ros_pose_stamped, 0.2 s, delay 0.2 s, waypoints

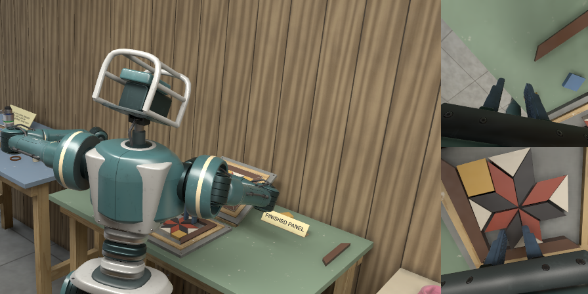R 402 -38 39, -1 0 -100, 34 94 0, 29. L 378 340 97, 0 0 -100, 35 -94 0, 36. Base. Camera -1246 -629 923, 91 27 -32, 31 -95 8
right_pose: {position: {x: 0.4017, y: -0.0383, z: 0.0391}, orientation: {x: -0.174, y: -0.985, z: 0.000, w: 0.003}}
right_gripper: {position: 0.0288}
left_pose: {position: {x: 0.3780, y: 0.3405, z: 0.0969}, orientation: {x: 0.984, y: 0.176, z: 0.000, w: 0.001}}
left_gripper: {position: 0.0363}
base: {forward: 0.0000, left: 0.0000, turn_left: 0.000}

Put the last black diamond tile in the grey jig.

right_pose: {position: {x: 0.4008, y: -0.0378, z: 0.0367}, orientation: {x: -0.175, y: -0.985, z: 0.000, w: 0.003}}
right_gripper: {position: 0.0269}
left_pose: {position: {x: 0.3780, y: 0.3405, z: 0.0969}, orientation: {x: 0.984, y: 0.177, z: 0.001, w: 0.001}}
